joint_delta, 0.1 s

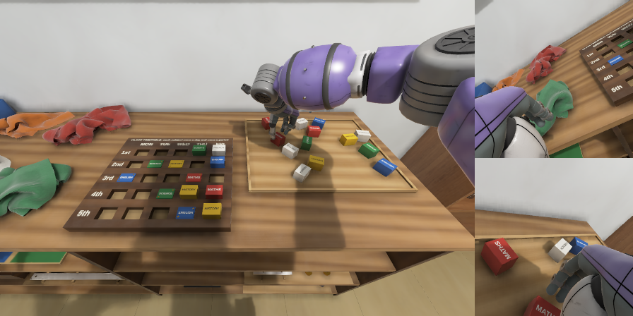R joints 134 30 -117 76 69 -84 112, 650 -245 854, 0 0 -100, 46 -89 0, 41, tips 15 18 124, 23 75 126, 6 74 126, -10 40 66. L joints 7 57 78 125 84 -107 2, 300 474 993, 0 0 -100, -100 0 0, 96, tips 15 12 123, 21 -106 124, 4 -106 125, -13 -107 122. Torso joints 325. Base. Head -10 44. Camera 194 -15 1209, 70 -13 -70, -18 -98 0

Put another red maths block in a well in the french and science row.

R482498499496488511511492t500504500i500494500m500494500r500500500 Li500500500 B500500500
